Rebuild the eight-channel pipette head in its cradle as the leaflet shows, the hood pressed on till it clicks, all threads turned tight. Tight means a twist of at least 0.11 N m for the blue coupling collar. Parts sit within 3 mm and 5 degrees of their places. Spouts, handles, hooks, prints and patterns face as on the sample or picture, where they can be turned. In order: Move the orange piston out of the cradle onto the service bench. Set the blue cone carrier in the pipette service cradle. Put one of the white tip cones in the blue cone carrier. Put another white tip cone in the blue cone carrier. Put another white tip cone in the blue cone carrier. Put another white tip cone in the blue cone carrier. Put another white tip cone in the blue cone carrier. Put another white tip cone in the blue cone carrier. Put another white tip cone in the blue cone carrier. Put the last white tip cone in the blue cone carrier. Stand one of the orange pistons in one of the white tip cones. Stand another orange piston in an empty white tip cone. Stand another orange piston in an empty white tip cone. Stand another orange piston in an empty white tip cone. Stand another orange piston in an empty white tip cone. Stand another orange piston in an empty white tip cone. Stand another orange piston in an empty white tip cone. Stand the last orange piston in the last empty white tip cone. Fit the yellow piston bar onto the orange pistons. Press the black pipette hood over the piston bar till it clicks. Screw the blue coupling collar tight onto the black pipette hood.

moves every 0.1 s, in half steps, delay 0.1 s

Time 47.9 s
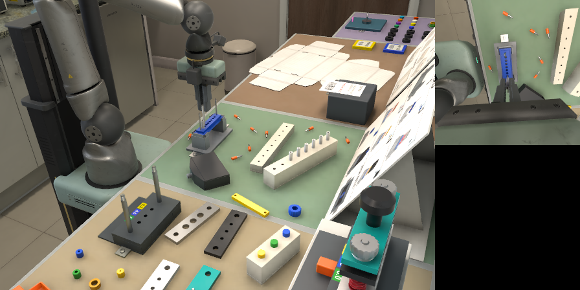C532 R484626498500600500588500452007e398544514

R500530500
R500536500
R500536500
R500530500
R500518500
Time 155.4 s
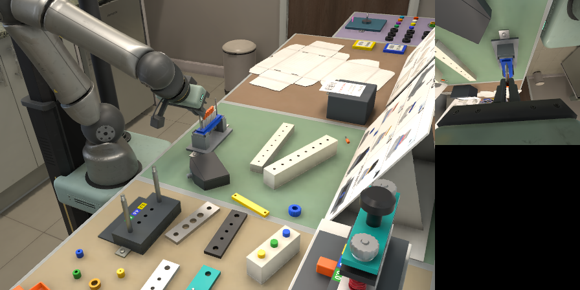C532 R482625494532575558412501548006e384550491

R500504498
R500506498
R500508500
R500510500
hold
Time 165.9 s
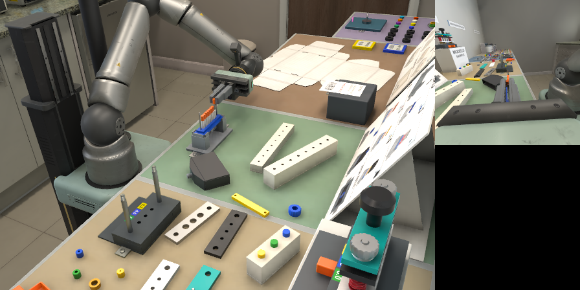C532 R490625509452504412412499548006e444573571

hold
hold
hold
R498508500506500496500
R498514498512500494500
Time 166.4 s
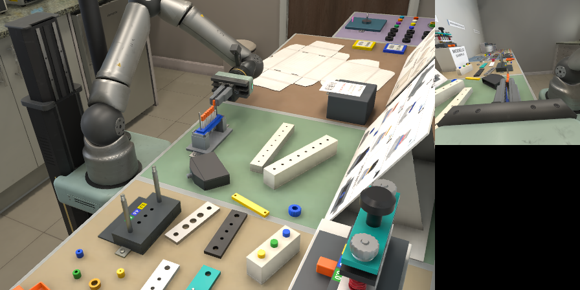C532 R490626509452505412412499548006e444573571

R500516498
R500516500
R500512500
hold
hold
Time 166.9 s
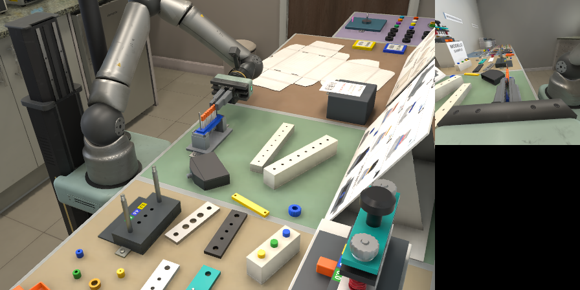C532 R490629508452510413412499548006e444572571

R500500500500500500500
hold
hold
hold
R500500500500500500512
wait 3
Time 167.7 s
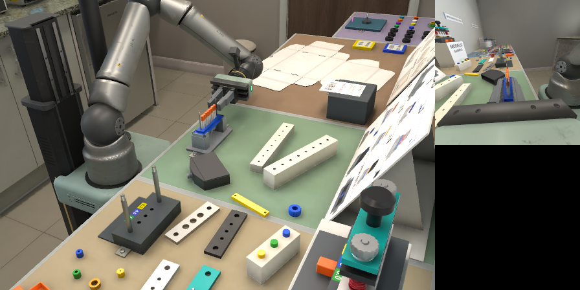C532 R490629508452510413412499548018e444572571

hold
R500486500502500500500
R500468498502500498500
R500442490502504494500
R502420484502510490500
R503440472502516484500
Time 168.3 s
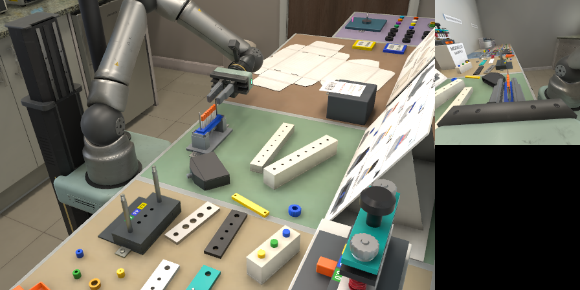C532 R490622508451512413413501549018e442568567

R503482462501522478500e518496484
R505506456503524474500e528506491
R505514456503524472500e532504487
R507518456503526472500e534502483
R507518456503526472500e534502481
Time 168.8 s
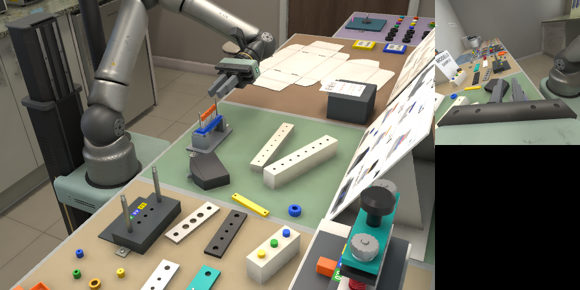C532 R491616497439526425426516565018e446565560

R505516456503524472500e530500479
R507516458503524472500
R507518458503524474500
R509518456503524474500
R509518456503524472500
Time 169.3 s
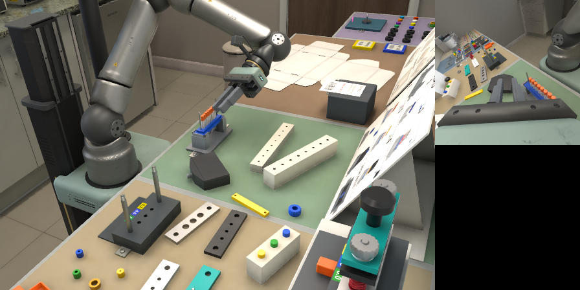C532 R493621487433543440448529580018e454565554

R509518458503524472500
R509516458503524472500
R511516456503524472500
R509516456505524472500
R511516458503524472500
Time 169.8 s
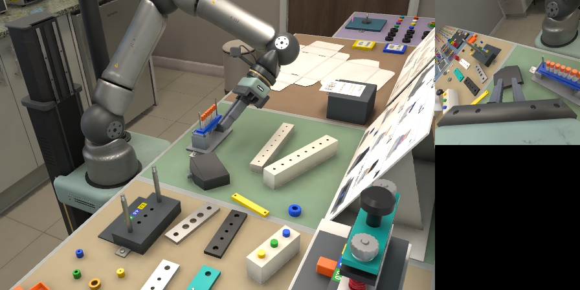C532 R496626473435564460480537591018e461564546

R511516458503524472500e517500470
R513518458503524472500
R513516456503524472500
R513514456503524472500
R513516456503524472500
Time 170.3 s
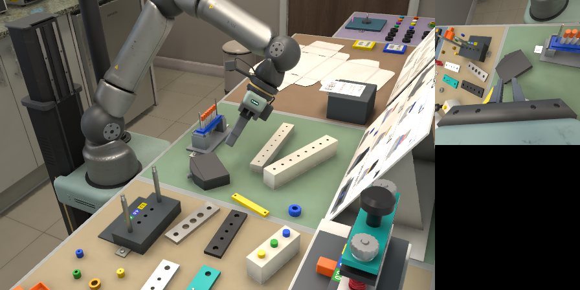C532 R498630463446580475509535593018e466563536

R513516456503524472500
R513514456503524472500
R513514456503524472505
R515514456503524474500
R515514454503524472500
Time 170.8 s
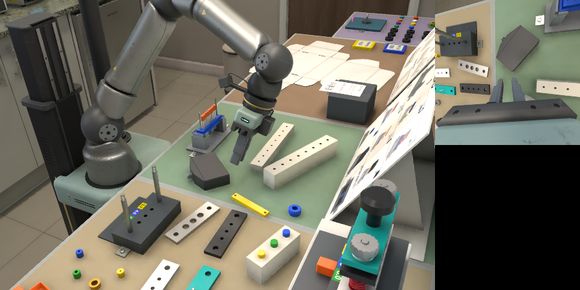C532 R502635449467594490541524588020e468562525

R515514454503524472500e507498464
R515514456503524472500e507500466
R517520456503524472500
R515528456503524474500
R509536468502516482500
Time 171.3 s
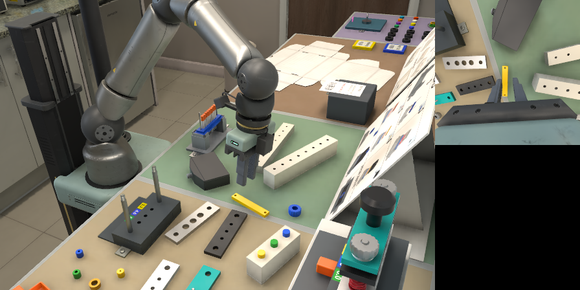C532 R507639436491600498565507576023e470562515

R506540486502508490500
R502528496
hold
hold
hold
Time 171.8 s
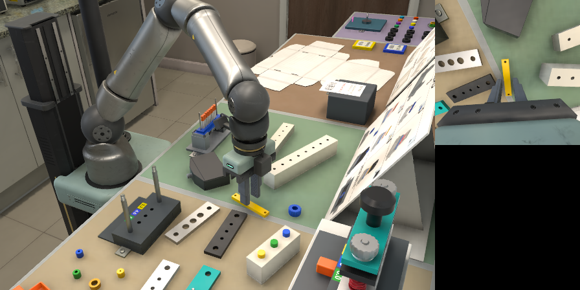C532 R508647432500600500571500570023e472563510

R498516500
R498528500
R500522500
R502510500
R500504500
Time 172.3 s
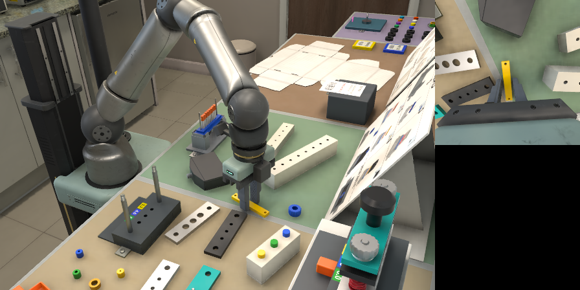C532 R508651432500600500571500570023e473564510

hold
hold
R502500500500500500487
hold
R500500500
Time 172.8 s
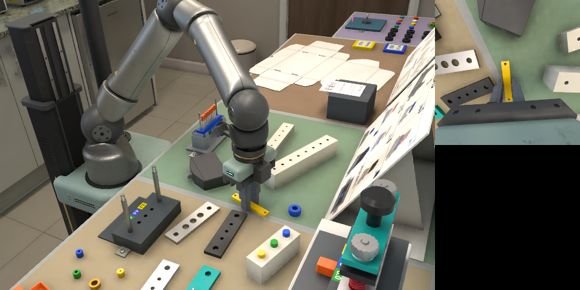C532 R508651432500600500571500570015e473564510

hold
hold
hold
R500500500500500500490
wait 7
R500482500e496496506
R498462504500496500500e486488510
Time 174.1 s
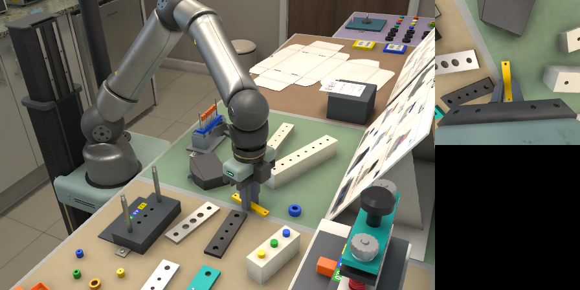C532 R508651432500600500571500570015e473564510

R494440520500486500500e464474517
R489428532500476500500e445464523
R485434542500468500500e437462523
R485452546500464500500
R485464548500464500500
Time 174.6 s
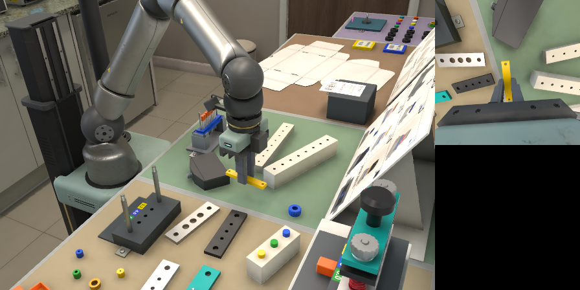C532 R506636438500600500558500581015e462556515

R485470548500464500500
R485478546500464502500
R485480546502464502500
R485482548502464500500e432476494
R485484548500464500500e424478484
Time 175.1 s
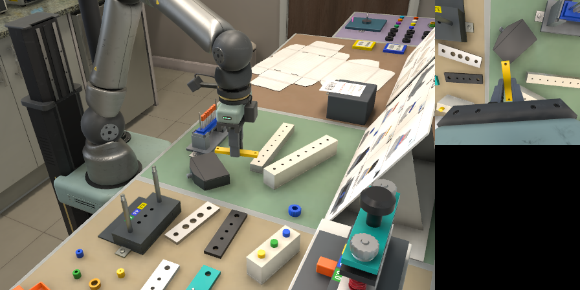C532 R502628451500600500527500596015e443548516

R487488544500466500500
R487490540500468500500
R487492542502468502500e404492398
R485494544502466502500e422504402
R485490546500464500500e436508427
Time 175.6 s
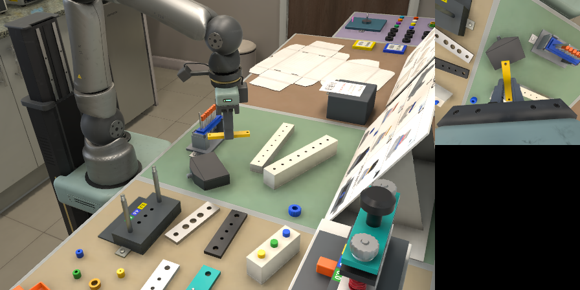C532 R498625464500600500495500600015e419544501

R485490548500464498500e451510447
R485492548500464500500e463510459
R483492548500464502500
R485492548500464500500
R485494548502464500500
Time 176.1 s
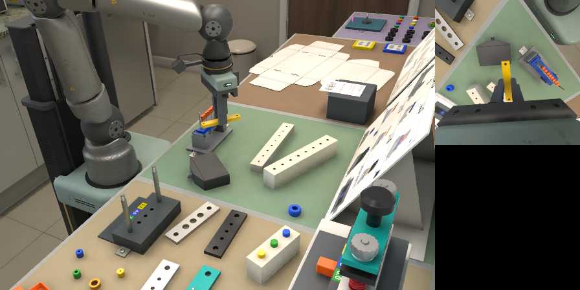C532 R494622477500600500461500592015e406546486

R485494548502464500500
R485494548500464500500
R485494548500464500500e491510474
R485496546500464502500e495510474
R485498546500464502500
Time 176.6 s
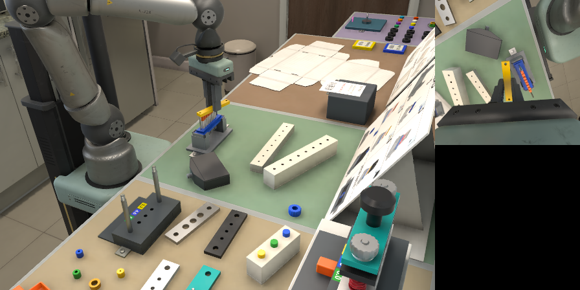C532 R490620490501600500432501573015e401549479

R487498548502464500500
R489502540502470500500
R491508526500478500500
R494512516500488500500
R498514506
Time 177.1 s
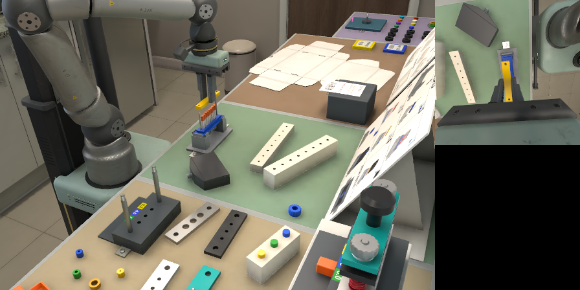C532 R486621501500600500413500550015e401550474

R500510502
hold
hold
hold
R500506498
R500510498500498500500
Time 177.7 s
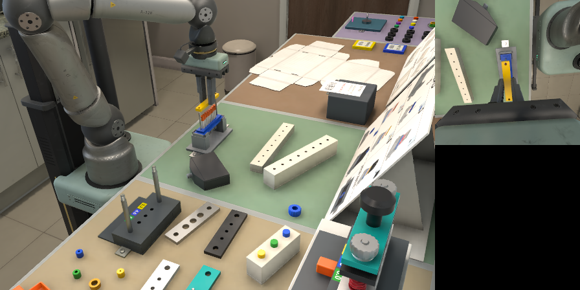C532 R486623502500600500413500549015e401550474

R500512500
R500512500
R500514500
R500514500
R500514500e506500496
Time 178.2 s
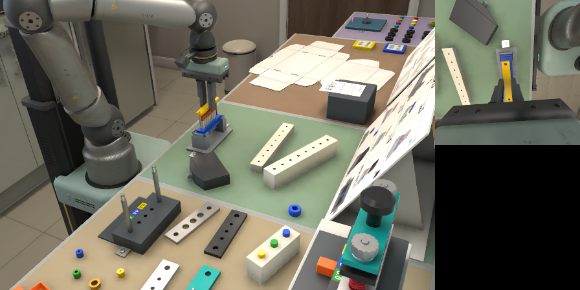C532 R486626502500600500412500548015e402550475

R500512500e504500496
R500508500e502500500
Re502502500
hold
hold
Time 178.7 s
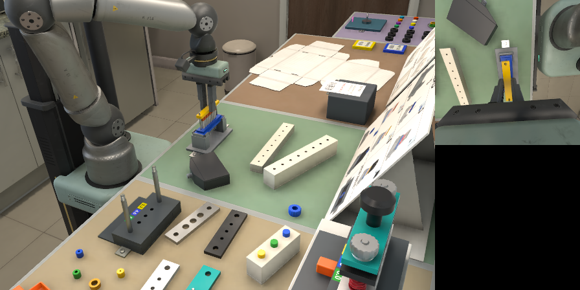C532 R486628502500600500412500548015e402550475

R500500500
hold
hold
hold
R500500500500500500513
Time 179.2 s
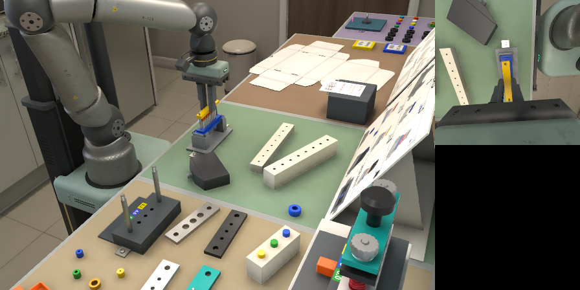C532 R486628502500600500412500548015e402550474

hold
hold
hold
hold
R500488500
R500474496502502498500
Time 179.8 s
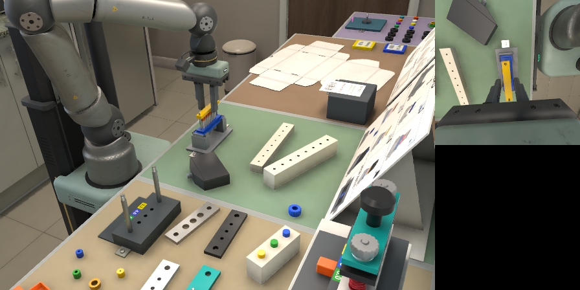C532 R486628502500600500412500548028e402550474

R502458484508508492500
R501450470514516486500
R501460462518520480500
R501480458517522478500e443536457
R501496458517522478500
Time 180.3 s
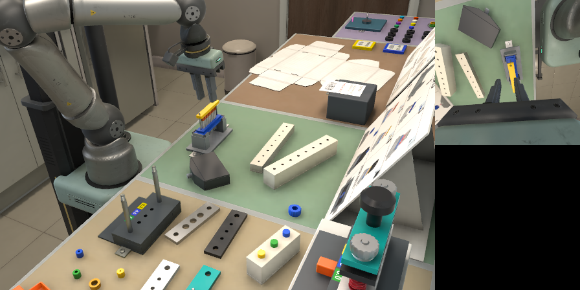C532 R487617495513599510419505559028e393555468

R503504458519522478529
R503510458520522480500
R503512456520522480526
R501516456519522478500
R501518456517522478516
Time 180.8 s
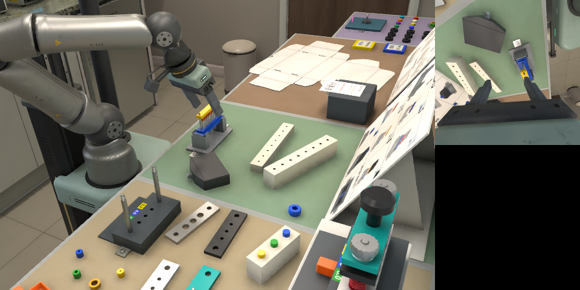C532 R487619483536590522435507575072e378565460

R503520456517522478500
R503524454517522478516e452548481
R501528454519522478500e454550483
R501534454519522478506e456548487
R501548456518522480500e462546489
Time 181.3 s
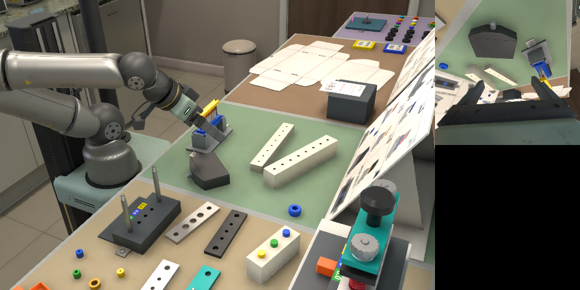C532 R488626470560575528454504589110e364577455

R501564460516520482500
R501560472510514486500
R500546486506506494500
R500528496
hold
